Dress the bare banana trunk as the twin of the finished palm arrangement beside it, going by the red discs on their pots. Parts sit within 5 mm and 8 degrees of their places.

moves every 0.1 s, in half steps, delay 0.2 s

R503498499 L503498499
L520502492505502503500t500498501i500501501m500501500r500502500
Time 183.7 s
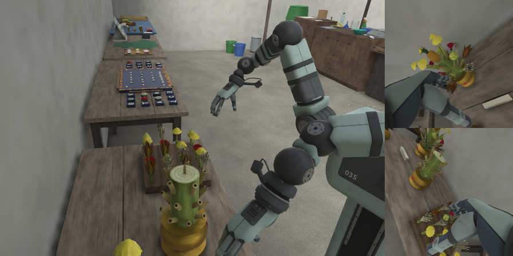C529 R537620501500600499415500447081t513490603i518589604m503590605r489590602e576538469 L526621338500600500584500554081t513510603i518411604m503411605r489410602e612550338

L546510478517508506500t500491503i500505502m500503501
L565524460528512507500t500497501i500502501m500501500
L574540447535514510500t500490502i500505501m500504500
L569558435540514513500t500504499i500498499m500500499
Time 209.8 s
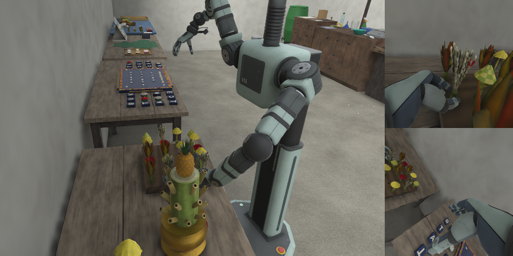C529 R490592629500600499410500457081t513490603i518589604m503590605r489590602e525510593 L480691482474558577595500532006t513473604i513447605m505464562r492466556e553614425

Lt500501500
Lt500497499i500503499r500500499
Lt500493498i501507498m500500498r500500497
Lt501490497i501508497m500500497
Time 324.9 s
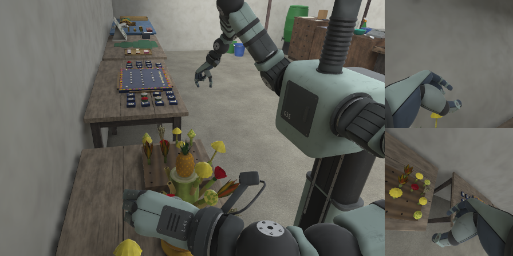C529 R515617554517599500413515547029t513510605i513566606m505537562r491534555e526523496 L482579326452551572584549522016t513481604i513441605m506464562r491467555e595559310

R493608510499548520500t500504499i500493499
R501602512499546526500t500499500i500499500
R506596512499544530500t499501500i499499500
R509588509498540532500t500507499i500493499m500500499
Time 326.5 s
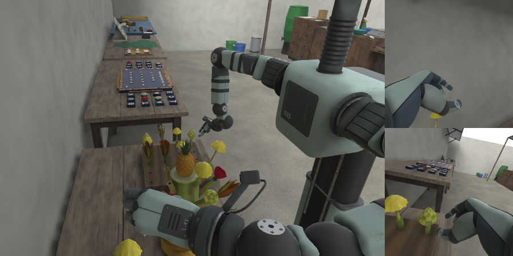C529 R514678556436576511514497599017t513519604i513559605m505537563r491534555e540579547 L482579326452551572584549522016t513481604i513441605m506464562r491467555e595559310

R487514498
hold
hold
hold
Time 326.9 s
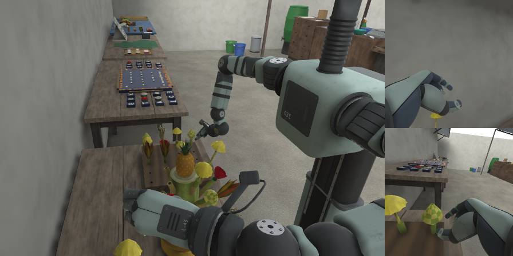C529 R510683557433573514520500598017t513519604i513559605m505537563r491534555e542584548 L482579326452551572584549522016t513481604i513441605m506464562r491467555e595559310

hold
hold
R504498502
hold
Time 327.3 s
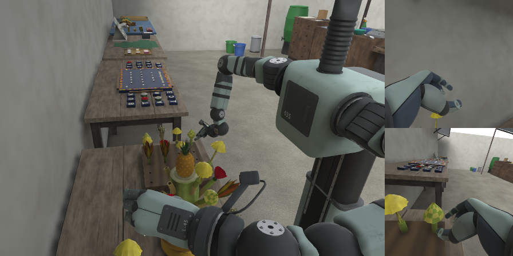C529 R510683556433573513520500598017t513519604i513559605m505537563r491534555e542584548 L482579326452551572584549522016t513481604i513441605m506464562r491467555e595559310

hold
hold
R492510503
R480522506
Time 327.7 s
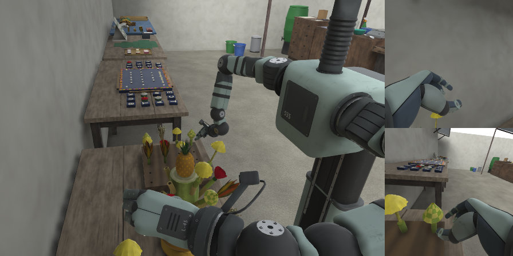C529 R510683556433573513520500598017t513519604i513559605m505537563r491534555e542584548 L482579326452551572584549522016t513481604i513441605m506464562r491467555e595559310

R478526505
R480524504
R485518504
R489514504
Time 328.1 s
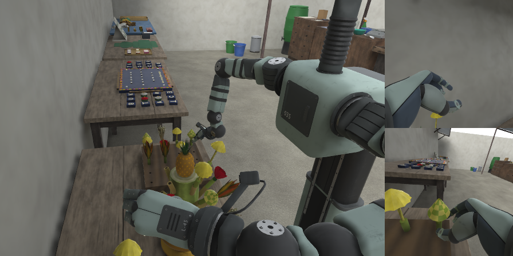C529 R506688557433573514520500598017t513519604i513559605m505537563r491534555e537588544 L482579326452551572584549522016t513481604i513441605m506464562r491467555e595559310

hold
hold
hold
R499498502t500501500i500499500
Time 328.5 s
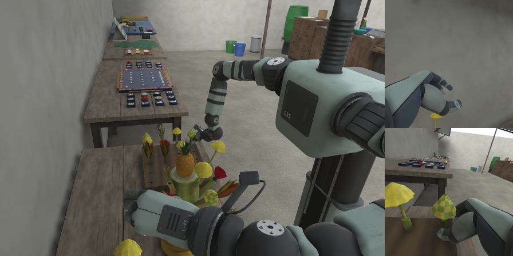C529 R504690558433573514520500598017t513519604i513559605m505537563r491534555e536590543 L482579326452551572584549522016t513481604i513441605m506464562r491467555e595559310

Rt500506499i500494499m500500499r500500499
R501500503t500502500i500498500r500500501
Rt500504500i500496500
Rt500503500i500496500r500500501
Rt500504500
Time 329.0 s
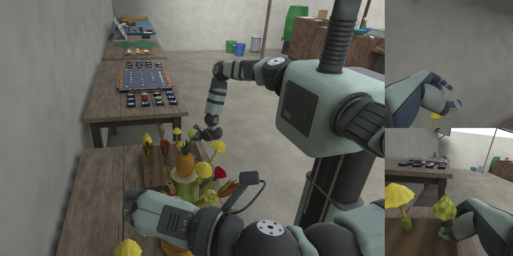C529 R504690558433573514520500598012t513522604i513556605m505537562r491533556e536589543 L482579326452551572584549522016t513481604i513441605m506464562r491467555e595559310

Rt500504500i500495500m500500501
Rt500503500i500496500
Rt500503500i501496500
Rt500501500
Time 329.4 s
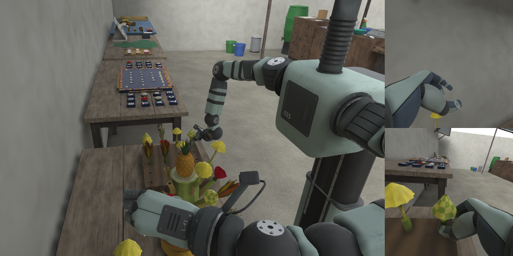C529 R504690558433573514520500598005t513526604i513551605m505536562r491534556e536589543 L482579326452551572584549522016t513481604i513441605m506464562r491467555e595559310

Rt500504499i501496499m500500499r500500499
Rt501508497i501492497m500500497r500500497
Rt501510497i501491497
R502496501t501510497i501490497m500500497
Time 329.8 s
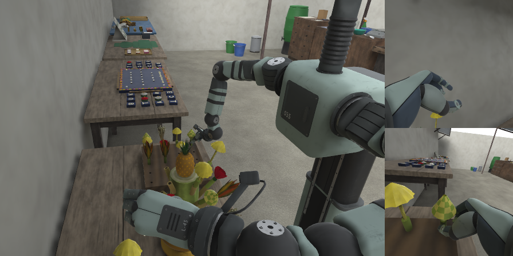C529 R504690558433573514520500598004t513527604i514549605m505537562r491534555e536589543 L482579326452551572584549522016t513481604i513441605m506464562r491467555e595559310

R502480501m500500497r500500498
R502460501r500500498
R500440500501498498500m500500497r500500498
R497430496500494496500e585456554
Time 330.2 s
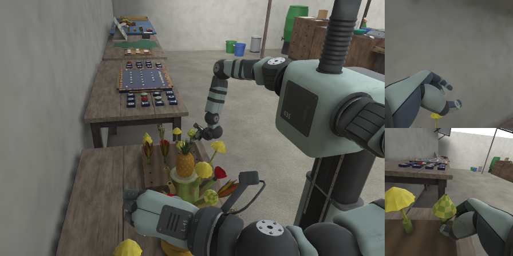C529 R504686558433573513520500598003t513528604i513548605m506537558r491534552e538586545 L482579326452551572584549522016t513481604i513441605m506464562r491467555e595559310

R493432483497488492500m500500497r500500498e625476559
R490442469494484490500e630502544
R485444462494480488500e602514524
R474440452495474487500m500500498r500501498e571520509
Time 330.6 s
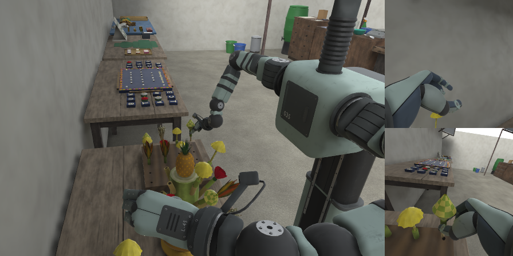C529 R502671553437578505511503599002t513528604i513548605m506537555r491534550e562581556 L483579326452550572584549522016t513481604i513441605m506464562r491467555e595559310

R468436442494470484500e534524503
R463434434493466483500
R458430425491462482500
R455430414490458480500m500501499r500501499
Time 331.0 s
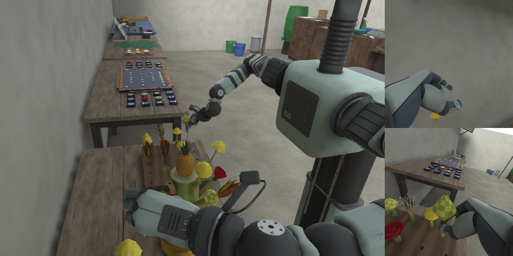C529 R496659541445583490492507599002t513528604i513548605m506537554r491535548e571585557 L482579326452551572584549522016t513481604i513441605m506464562r491467555e595559310

R453436407490454480500
R453444402489454481500
R453450398488454483500
R453458394485454484500
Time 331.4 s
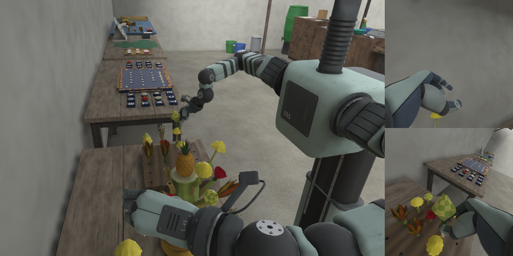C529 R485645521465588467461518590002t513528604i513548605m506538553r491535547e555578555 L482579326452551572584549522016t513481604i513441605m506464562r491467555e595559310

R454464387485452486500
R457470386484452488500
R459474385483454490500
R463478383483456490500
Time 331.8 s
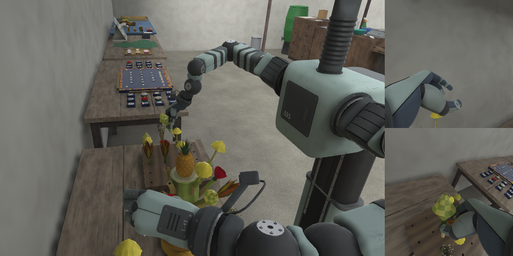C529 R476637496489586450435532569002t513528604i513548605m506538553r491535547e540566547 L482579326452551572584549522016t513481604i513441605m506464562r491467555e595559310

R465482379482458491500
R469486379482458491500
R475490380482460491500
R477490376482462491500
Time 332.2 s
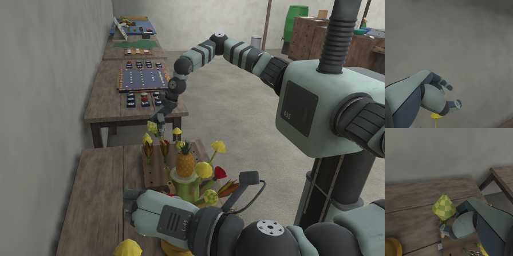C529 R468633469513579440420544540002t513528604i513548605m506538553r491535547e526558534 L482579326452551572584549522016t513481604i513441605m506464562r491467555e595559310

R482492376482462491500e442508417
R485494378483464494500
R491496378483466494500
R496494383484468492500
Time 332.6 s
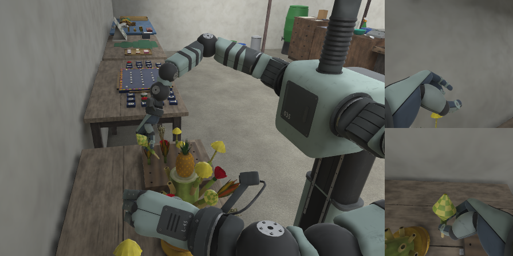C529 R464631442536569437416553510002t513528604i513548605m506538553r491535547e514559516 L482579326452551572584549522016t513481604i513441605m506464562r491467555e595559310

R500496394486472493500
R504498407487476494500
R508500422489480495500
R510502436491484496500
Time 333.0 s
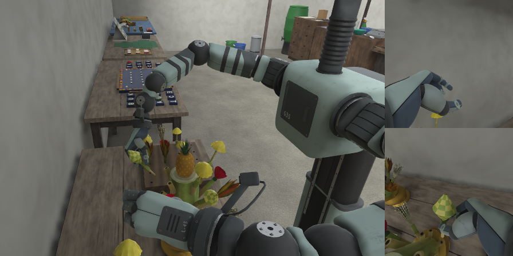C529 R464630418553560441419557485002t513528604i513548605m506538553r491535547e507562497 L482579325452550572584549522016t513481604i513441605m506464562r491467555e595559310

R514506451493486497500
R513508468495488497500
R509506486496494498500
hold
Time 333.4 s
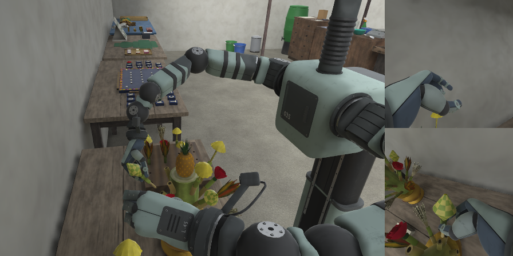C529 R467632406562555444424559473002t513528604i513548605m506538553r491535547e505565487 L482579325452550572584549522016t513481604i513441605m506464562r491467555e596559310

hold
hold
hold
hold
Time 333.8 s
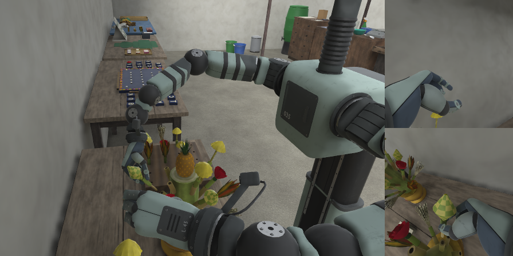C529 R467632406562555444424559473002t513528604i513548605m506538553r491535547e505566487 L482579326452550572584549522016t513481604i513441605m506464562r491467555e596559310

R502498505
hold
R502498505
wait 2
R508504506
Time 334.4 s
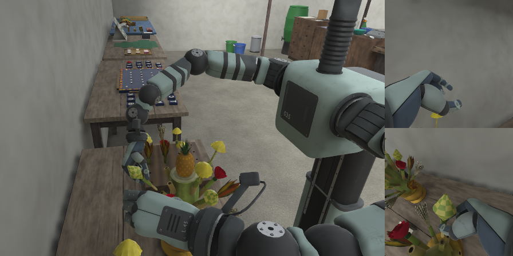C529 R467632406562555444424559473002t513528604i513548605m506538553r491535547e505565487 L482579326452550572584549522016t513481604i513441605m506464562r491467555e595559310

R515510511497502501500
R515512510
R513510506
R511510505
R512510503
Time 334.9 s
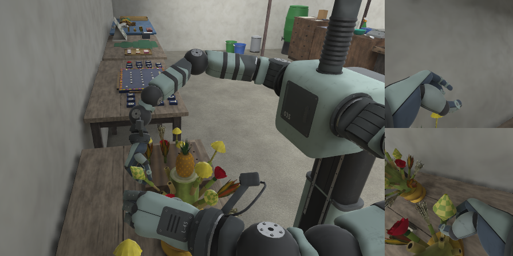C529 R469634407561554443423558473002t513528604i513548605m506538553r491535547e505567490 L482579326452550572584549522016t513481604i513441605m506464562r491467555e595559310

R510508502
R507506503
hold
R505500504
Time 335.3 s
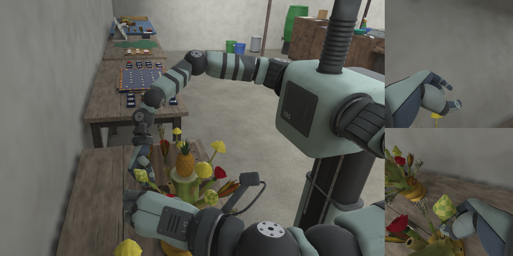C529 R471636408562554443423558473002t513528604i513548605m506538553r491535547e505567491 L482579325452550572584549522016t513481604i513441605m506464562r491467555e595559310

hold
hold
R509508504
R516518508
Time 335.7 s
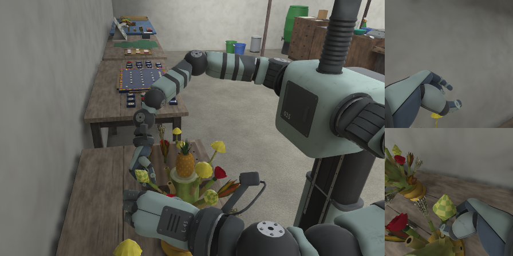C529 R471637408562554443423558473002t513528604i513548605m506538553r491535547e505568492 L482579326452550572584549522016t513481604i513441605m506464562r491467555e595559310

R518522509
R519520507t501506499i501494498r500501500
R513514504t500502499i500498499r500501500
R507506503t500499500i500501500r500499500
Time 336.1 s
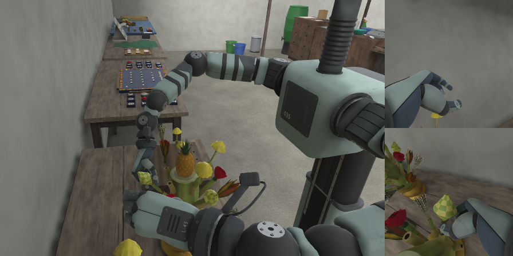C529 R474640409562554443423558473002t513528604i513548605m506538553r491536547e505569494 L482579326452550572584549522016t513481604i513441605m506464562r491467555e595559310

Rr500499500
R503500504t500499500i500501500
Rt500499500i500501500
Rt500497500i500503500
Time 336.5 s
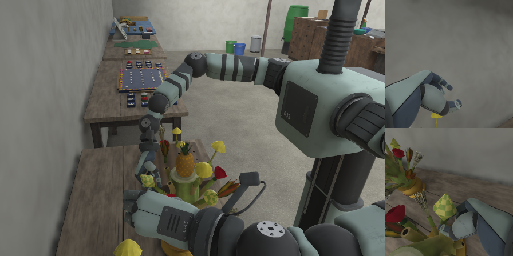C529 R475642409562555443423558473004t513527604i513549605m506538553r491535547e505570494 L482579325452550572584549522016t513481604i513441605m506464562r491467555e595559310

Rt500493500i499509500m500499502r500500502
Rt499492500i499509500m500500504r500499504
Rt499494500m500499507r500499506
Rt500498500m500499506r500499505
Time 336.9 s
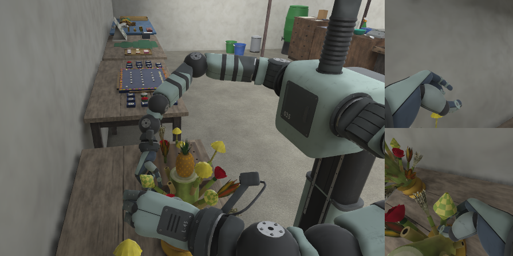C529 R475642409562554443423558473011t513523604i513555605m506537553r491535548e505570494 L482579326452550572584549522016t513481604i513441605m506464562r491467555e595559310

R501498503r500500504
R490488513m500499503
R476476526m500500502r500500502
R466470544499506502500
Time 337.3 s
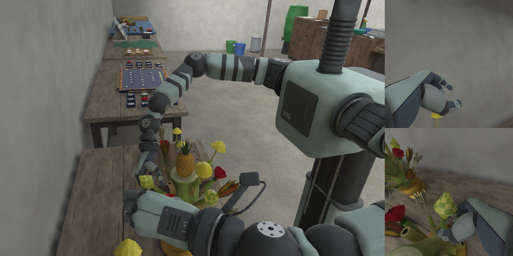C529 R475642409562554443423558473016t513519604i512560605m506536560r491534554e505569494 L482579325452550572584549522016t513481604i513441605m506464562r491467555e595559310

R463470560499516502500
R469480587499530502500m499501501e518496575
R485494610500542500500e531504603
R501504624504550500500e543506614
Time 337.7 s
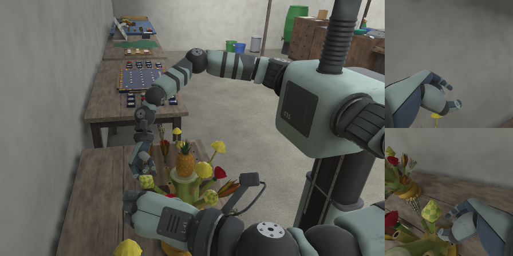C529 R467636419556555438421557479016t513519604i512560605m506536562r491534555e508567504 L482579325452550572584549522016t513481604i513441605m506464562r491467555e595559310

R513508626509552500500e552500605
R522510626513552502500
R530514623515550501500
R537514617518548500500
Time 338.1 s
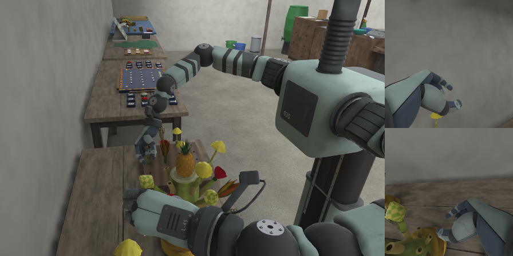C529 R467637446529558424419557512017t513519604i512560605m505537562r491534556e519567528 L482579326452551572584549522016t513481604i513441605m506464562r491467555e595559310

R542516617520548501500
R545516615521548501500
R551518617523548502500
R552520614523548502500
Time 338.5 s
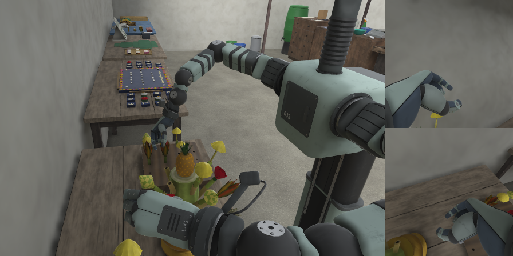C529 R474641471501568427430552548017t513519604i512560605m505537562r491534556e534568543 L482579326452550572584549522016t513481604i513441605m506464562r491467555e595559310

R554522610524548505500
R554526610525548508500
R554528610525546508500
R554532610525546508500
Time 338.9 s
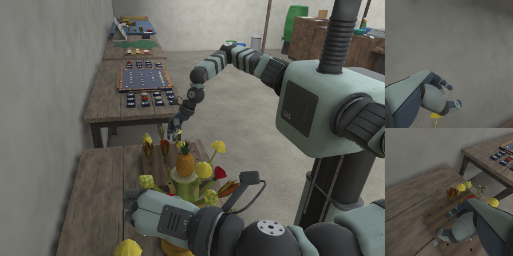C529 R484646496475579444452540578017t513519604i512560605m505537562r491534556e546573551 L482579326452551572584549522016t513481604i513441605m506464562r491467555e595559310

R552536609524546509500
R550542610524546514500
R543548609525544518500
R532558606524542520500
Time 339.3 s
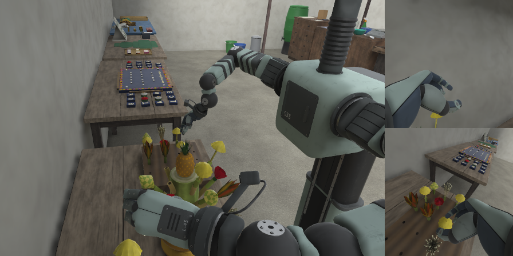C529 R495654521454584472481522596017t513519604i512560605m505537562r491534556e554578554 L482579326452551572584549522016t513481604i513441605m506464562r491467555e595559310

R518568602521540521500
R496576587517534519500e415508460
R474580568513526515500
R461578544508516511500
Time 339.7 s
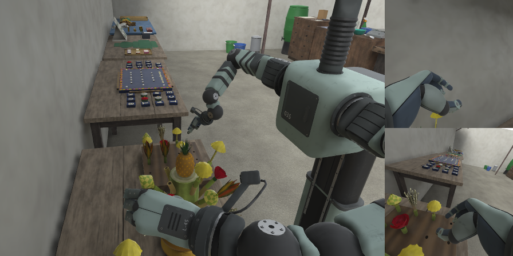C529 R500667544438578502510505599017t513519604i512560605m505537562r491534556e545579550 L482579326452551572584549522016t513481604i513441605m506464562r491467555e595559310

R455566525506510507500
R458552513
R464542510
R472532507
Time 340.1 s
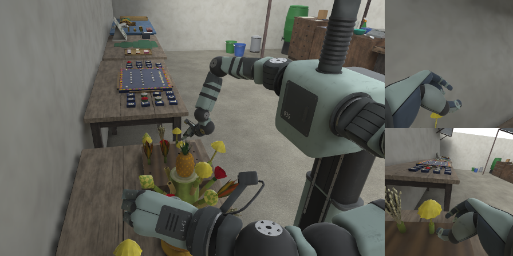C529 R491683553433573514520500598017t513519604i512560605m505537562r491534556e529588538 L482579326452551572584549522016t513481604i513441605m506464562r491467555e595559310

R480524504
R490512502
hold
hold
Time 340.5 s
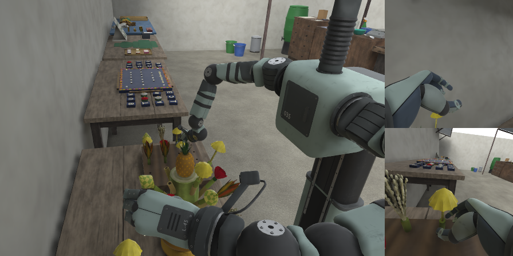C529 R485690554433573514521500598017t513519604i512560605m505537562r491534556e526592533 L482579326452551572584549522016t513481604i513441605m506464562r491467555e595559310

hold
hold
R501498498
hold
hold
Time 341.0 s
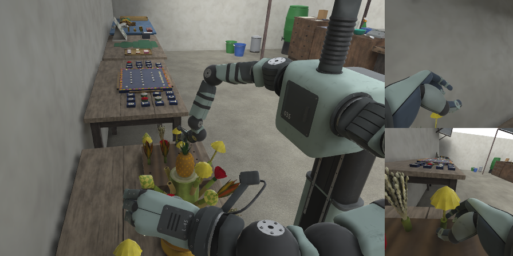C529 R485690554434573514521500598017t513519604i512560605m505537562r491534556e526592533 L482579326452551572584549522016t513481604i513441605m506464562r491467555e595559310

hold
Rt500502501i500497500
Rt500502500
Rt500507499i501492498m500500498r500500498
Rt500502500i500497500m501500500r500499500
Rt500504500i500496500m500500501r500500501
Rr500500501
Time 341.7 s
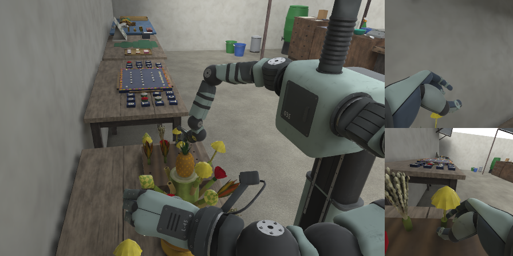C529 R485690554434573514521500598010t513523604i513555605m505537561r491534555e526592533 L482579326452551572584549522016t513481604i513441605m506464562r491467555e595559310

Rt500503500i500496500m500500501
Rt499504500i500495500
hold
Rt500504500i501495500
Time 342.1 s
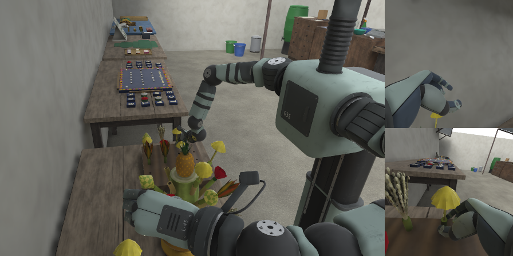C529 R485690554434573514521500598006t513526604i513552605m505537563r491534556e526592533 L482579326452551572584549522016t513481604i513441605m506464562r491467555e595559310

Rt501502499i501497499m500500499
Rt501507498i501493497m500500498r500500498
Rt501509497i501491496m500500497
R502496501r500500497
